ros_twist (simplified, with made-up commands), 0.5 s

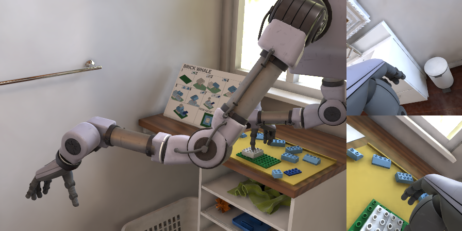R 257 -409 62, 0 -1 -100, -40 -92 0, 73, tips 15 2 124, 24 90 125, 5 90 125, -11 40 66, -27 38 60. L 593 425 153, 0 0 -100, -100 0 0, 96, tips 15 12 123, 26 -105 124, 5 -106 125, -16 -106 122, -40 -102 103. Base. Camera -148 1189 758, 43 -84 -34, -89 -46 1

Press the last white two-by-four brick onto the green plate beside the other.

right_twist: {linear: {x: -0.018, y: -0.032, z: -0.033}, angular: {x: 0.00, y: 0.00, z: 0.00}}
right_gripper: {position: 0.073}
right_thumb: {thumb_x: 0.000, thumb_y: 0.000, thumb_z: 0.000}
right_index: {index_x: 0.000, index_y: 0.000, index_z: 0.000}
right_middle: {middle_x: 0.000, middle_y: 0.000, middle_z: 0.000}
right_ring: {ring_x: 0.000, ring_y: 0.000, ring_z: 0.000}
right_little: {little_x: 0.000, little_y: 0.000, little_z: 0.000}
left_twist: {linear: {x: 0.000, y: 0.000, z: 0.000}, angular: {x: 0.00, y: 0.00, z: 0.00}}
left_gripper: {position: 0.096}
left_thumb: {thumb_x: 0.000, thumb_y: 0.000, thumb_z: 0.000}
left_index: {index_x: 0.000, index_y: 0.000, index_z: 0.000}
left_middle: {middle_x: 0.000, middle_y: 0.000, middle_z: 0.000}
left_ring: {ring_x: 0.000, ring_y: 0.000, ring_z: 0.000}
left_little: {little_x: 0.000, little_y: 0.000, little_z: 0.000}
cmd_vel: {linear: {x: 0.000, y: 0.000}, angular: {z: 0.000}}
